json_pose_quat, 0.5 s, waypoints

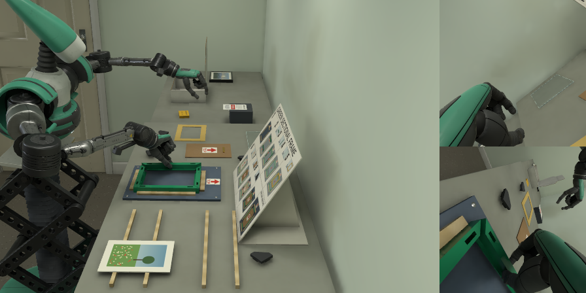R 477 -103 40, 54 7 -84, -6 100 4, 4, tips 17 33 124, 16 58 125, 6 45 63, -11 43 56, -22 41 51. L 571 315 162, 47 -4 -88, -88 8 -47, 15, tips 15 -26 124, 15 -69 126, 6 -43 74, -10 -40 66, -21 -39 59. Base. Camera 647 -1552 760, 0 91 -41, 100 0 2
{"right": {"position": [0.477, -0.103, 0.040], "rotation": [0.282, -0.023, 0.959, 0.028], "gripper": 0.004, "thumb": [0.017, 0.033, 0.124], "index": [0.016, 0.058, 0.125], "middle": [0.006, 0.045, 0.063], "ring": [-0.011, 0.043, 0.056], "little": [-0.022, 0.041, 0.051]}, "left": {"position": [0.571, 0.315, 0.162], "rotation": [0.162, -0.654, 0.717, -0.178], "gripper": 0.015, "thumb": [0.015, -0.026, 0.124], "index": [0.015, -0.069, 0.126], "middle": [0.006, -0.043, 0.074], "ring": [-0.010, -0.040, 0.066], "little": [-0.021, -0.039, 0.059]}, "base": [0.000, 0.000, 0.000]}

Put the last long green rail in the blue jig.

{"right": {"position": [0.478, -0.104, 0.032], "gripper": 0.000, "thumb": [0.017, 0.050, 0.119], "index": [0.019, 0.042, 0.119], "ring": [-0.010, 0.043, 0.056], "little": [-0.021, 0.041, 0.052]}, "left": {"position": [0.571, 0.314, 0.162], "gripper": 0.016, "index": [0.015, -0.069, 0.125]}}
